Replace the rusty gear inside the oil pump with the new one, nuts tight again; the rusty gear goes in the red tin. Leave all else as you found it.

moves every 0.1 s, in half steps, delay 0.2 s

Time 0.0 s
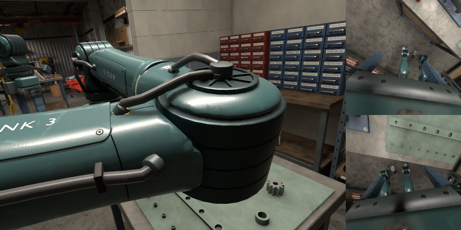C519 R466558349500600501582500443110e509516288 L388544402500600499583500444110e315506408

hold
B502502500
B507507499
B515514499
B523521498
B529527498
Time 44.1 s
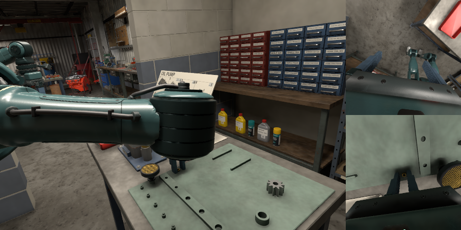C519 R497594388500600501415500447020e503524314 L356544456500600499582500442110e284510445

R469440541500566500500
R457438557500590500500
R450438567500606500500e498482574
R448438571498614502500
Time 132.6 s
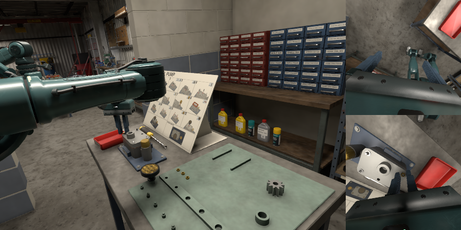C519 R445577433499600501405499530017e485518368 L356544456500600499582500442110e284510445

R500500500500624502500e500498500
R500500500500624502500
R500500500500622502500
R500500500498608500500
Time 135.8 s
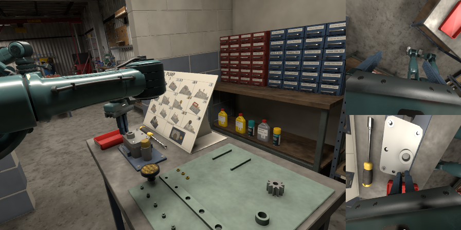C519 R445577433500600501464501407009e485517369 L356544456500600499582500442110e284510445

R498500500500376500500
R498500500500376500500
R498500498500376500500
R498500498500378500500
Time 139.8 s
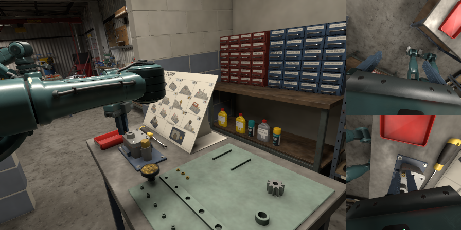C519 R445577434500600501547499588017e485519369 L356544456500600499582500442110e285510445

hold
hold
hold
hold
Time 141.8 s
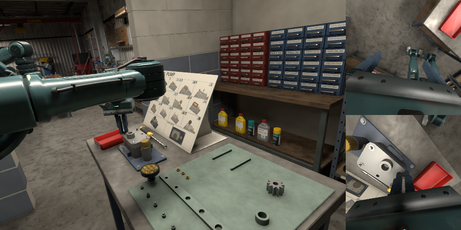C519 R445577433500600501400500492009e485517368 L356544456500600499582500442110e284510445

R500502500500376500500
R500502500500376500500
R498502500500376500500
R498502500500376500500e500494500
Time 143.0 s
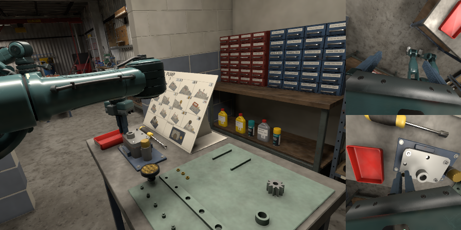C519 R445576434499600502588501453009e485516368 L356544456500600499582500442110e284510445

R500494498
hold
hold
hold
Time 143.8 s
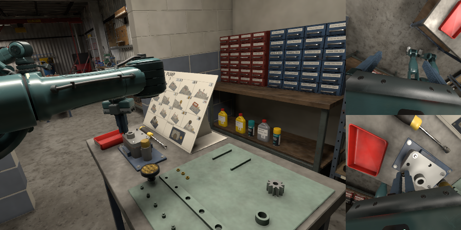C519 R445575433500600501597500475009e485515368 L356544456500600499582500442110e284510445

R553480447500568502500
R566492430500572500500
R576500422500576500500e550494409
R578502420498578502500e544496405
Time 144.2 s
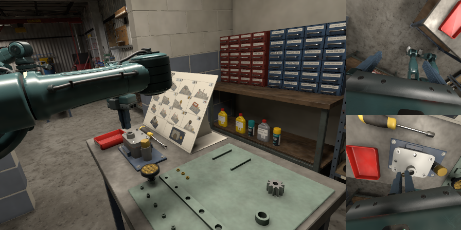C519 R452570427499600501581501441009e490513361 L356544456500600499582500442110e284510445

R578504420498578502500e536496403
R576508422498576500500
R576514422500576500500
R574522424500576500500
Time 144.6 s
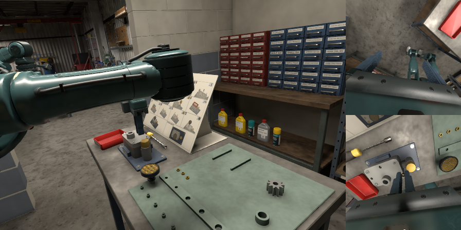C519 R468570411499600501537501407009e500512341 L356544456500600499582500442110e284510445

R574534424498578502500
R572540426498576502500
R572542426498576500500
R570542426500576500500
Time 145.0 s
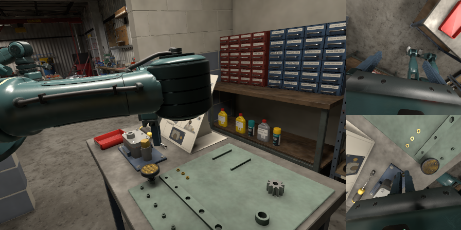C519 R484575395499600501482501402009e503514321 L356544456500600499582500442110e285510445

R568544430500574500500
R565544436500568500500
R549544453498550500500e491504460
R529542469498532500500e496498480
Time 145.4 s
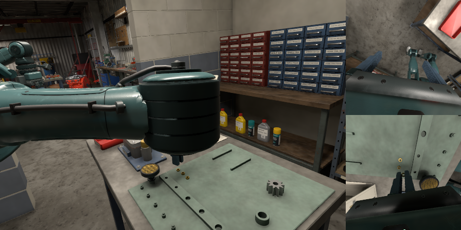C519 R499584379499600501433501426009e502517304 L356544456500600499582500442110e285511445

R514536486e498504492
R506526496500504498500e500506500
R500516500
R500508502
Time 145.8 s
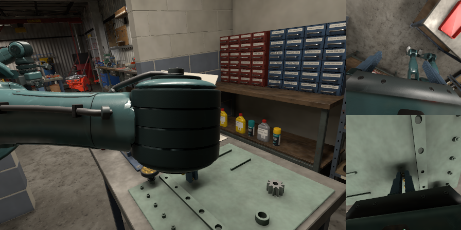C519 R506592372499600501416500446009e501518299 L356544456500600499582500442110e284510445

hold
hold
R500508500500500502511
hold
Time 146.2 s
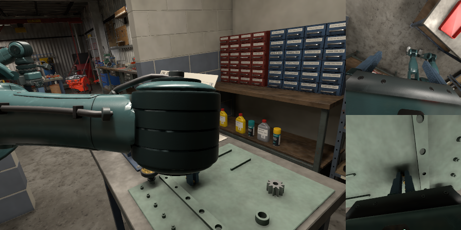C519 R507594372500600501415501447009e501519299 L356544456500600499582500442110e284510445

hold
R500504502
hold
R500494504
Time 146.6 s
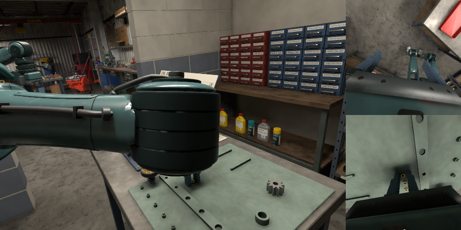C519 R506594372500600501415500447019e501519299 L356544456500600499582500442110e284510445

R496482508502500500540
R482466520500500500540
R465454537500500500540
R447448559500498500540
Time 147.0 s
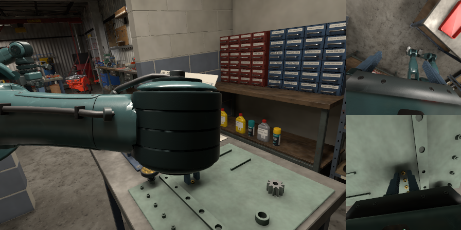C519 R506592373500600501415500447026e501519299 L356544456500600499582500442110e284510445

R438450571500498500540
R432450578500500500540
R430452580500500500536
R430454580e502480592
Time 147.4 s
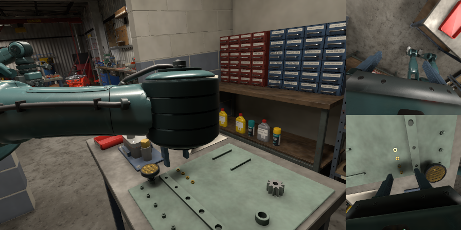C519 R495581386500600501416500446062e503517308 L356544456500600499582500442110e284510445

R430458580
R430468580
R430480582
R428488584500500500500
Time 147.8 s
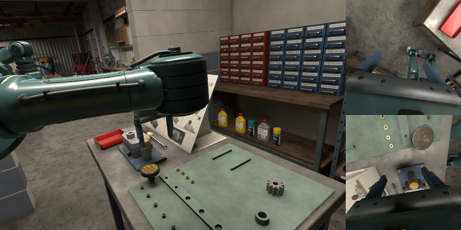C519 R480572402500600501415500447093e503514327 L356544456500600499582500442110e284510445

R428494582
R434500574
R443504563
R463508543
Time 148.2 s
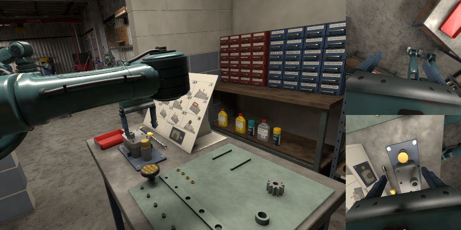C519 R464570419500600500415500447093e497513348 L356544456500600499582500442110e284510445

R483512522
R494510508
hold
hold
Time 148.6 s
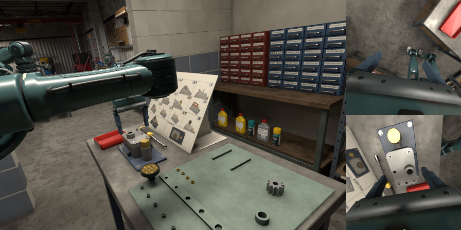C519 R457572427499600501415500447093e492514359 L356544456500600499582500442110e284510445

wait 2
R502506498
R502514498
R502526498
R502532500
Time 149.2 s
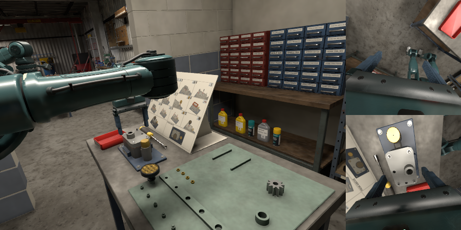C519 R457572427499600501415500447093e492514359 L356544456500600499582500442110e284510445

R502532500
R500528500498500500500
R498520500
R500512502
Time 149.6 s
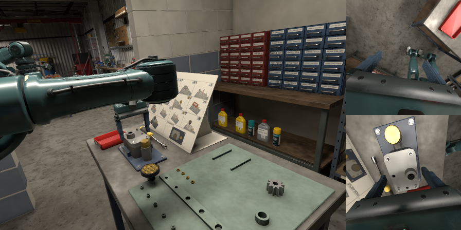C519 R458578427499600501415500447093e492517359 L356544456500600499582500442110e284510445

R502506500
hold
hold
R500500500500500500460
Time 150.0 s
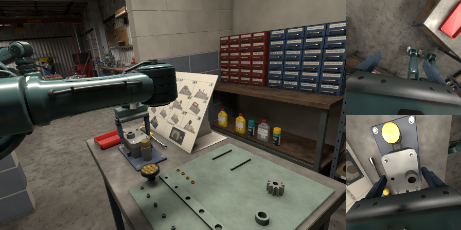C519 R458581427499600500415499447093e491519359 L356544456500600499582500442110e284510445

R500500500500500500460
R500500500500500500460
R500500500500500500460
R500500500500500498490
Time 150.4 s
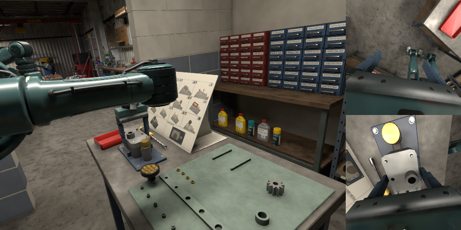C519 R458581427499600500415500447079e492519359 L356544456500600499582500442110e284510445

R500500500500500498490
R500500500500500500490
hold
hold
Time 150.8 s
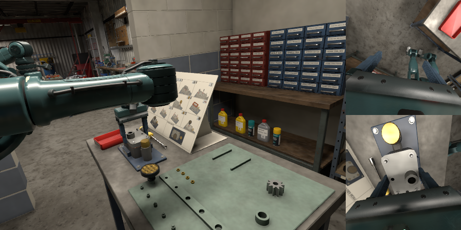C519 R458581427500600500415500447076e491519359 L356544456500600499582500442110e284510445

hold
hold
R500496500
R500492500
R500484500e502484498
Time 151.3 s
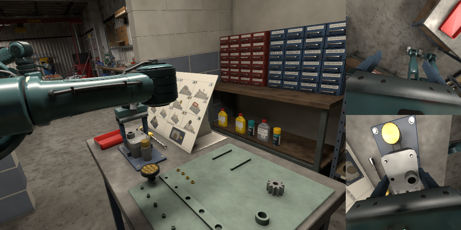C519 R458581427499600500415499447076e492519359 L356544456500600499582500442110e284510445

R500476500
R500472502
R498468500
R498466500
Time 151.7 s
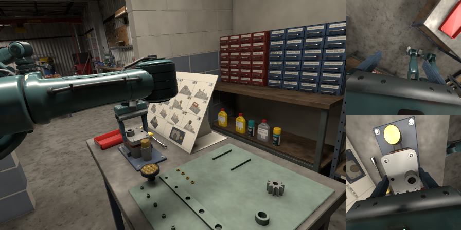C519 R458578427500600500415500447076e492517359 L356544456500600499582500442110e284510445

R500466500
R500474500
R500482500
R500490500
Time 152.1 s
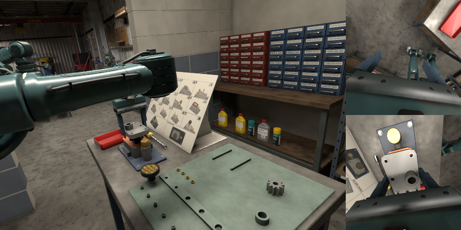C519 R458572427500600500415500447076e492514359 L356544456500600499582500442110e284510445

hold
hold
R506498494
R514498486
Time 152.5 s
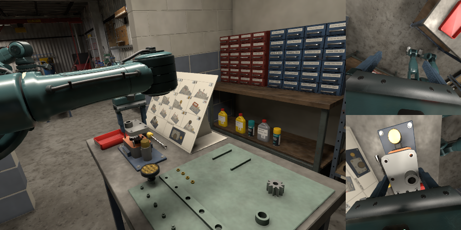C519 R458570427500600500415500447076e492513359 L356544456500600499582500442110e284510445

R525496473
R539496461
R551498449
R559498441
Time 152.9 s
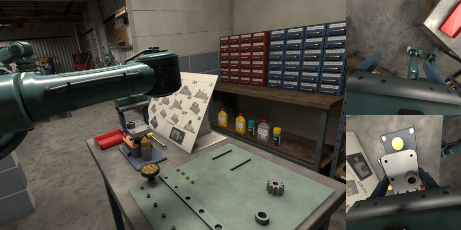C519 R461570423500600500415500447076e494513356 L356544456500600499582500442110e284510445

R563498439
R563498439
R561500439
R561500437
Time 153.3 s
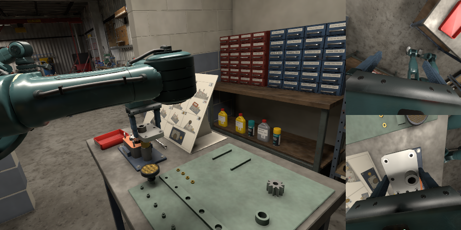C519 R474570411500600500415500447076e500513342 L356544456500600499582500442110e284510445

R561504439
R563508439
R561514441
R559518441e500502432
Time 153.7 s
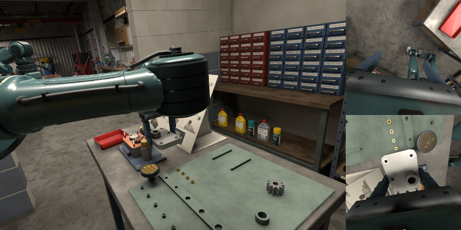C519 R487571398500600500415500447076e503514326 L356544456500600499582500442110e284510445

R559520441e497502436
R561520441e495502438
R561522441e493502442
R559522441500502500500
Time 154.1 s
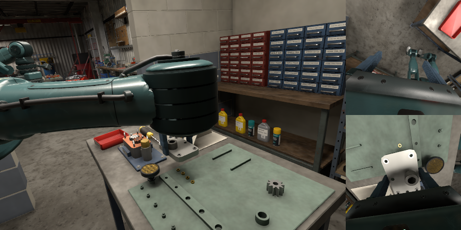C519 R500575385500600500416500446076e503515312 L356544456500600499582500442110e284510445

R559522441
R559524441500500500500
R559524443
R557522445
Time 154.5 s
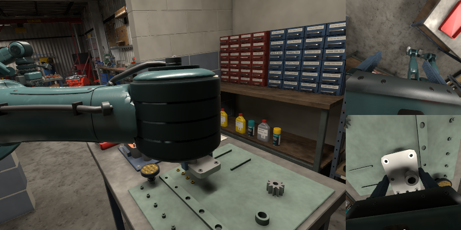C519 R513580373500600500415500447076e501516300 L356544456500600499582500442110e284510445

R547524453
R535528465
R522530479
R510528490
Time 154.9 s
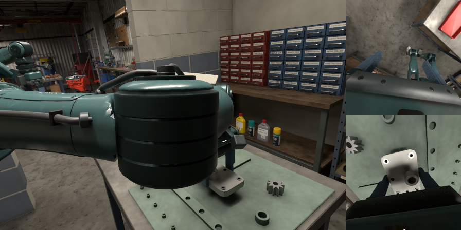C519 R524586362500600500415500447076e499517293 L356544456500600499582500442110e284510445

R504524496
R500518498
R500512502
R500508502
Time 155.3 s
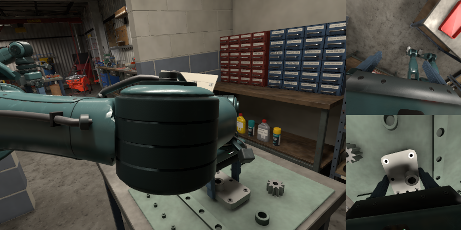C519 R526592360500600500415500447076e499518292 L356544456500600499582500442110e284510445

R500504500
hold
hold
R498508500502500500518
hold
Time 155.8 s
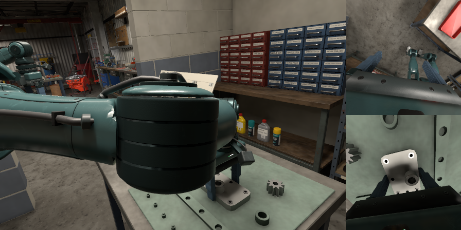C519 R526593360500600500415500447076e499518293 L356544456500600499582500442110e284510445

hold
R500500500500500500500
hold
hold
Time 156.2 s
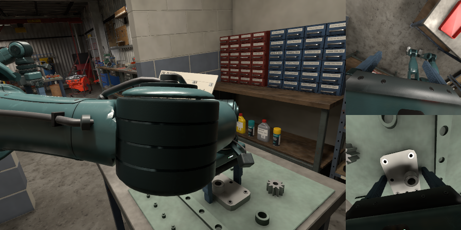C519 R526594360500600501415500447094e499518292 L356544456500600499582500442110e284510445

R500494500
R500486500
R500470500
R498452502
R488444510500500500460
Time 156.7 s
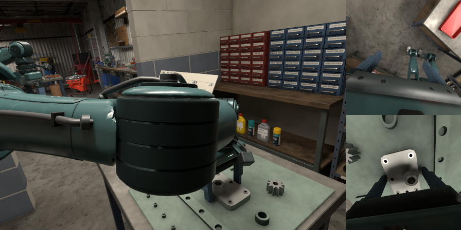C519 R526593360500600500415500447094e499518292 L356544456500600499582500442110e284510445

R473450527500500500460
R455462545500500500460
R437472561500500500465e515490538
R428478572
